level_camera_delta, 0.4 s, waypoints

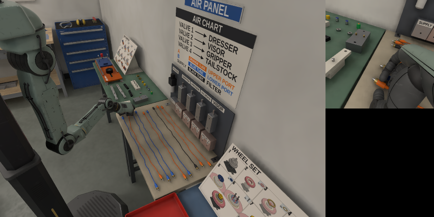R -255 880 1106, -10 92 38, 91 -7 40, 9, tips 22 37 128, 24 76 130, 8 52 90, -13 48 80. Base. Camera 889, 0 60 80, 100 -1 0

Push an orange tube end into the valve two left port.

R486504497500500502499t500500500i500499500m499500500r500500500 B500500500
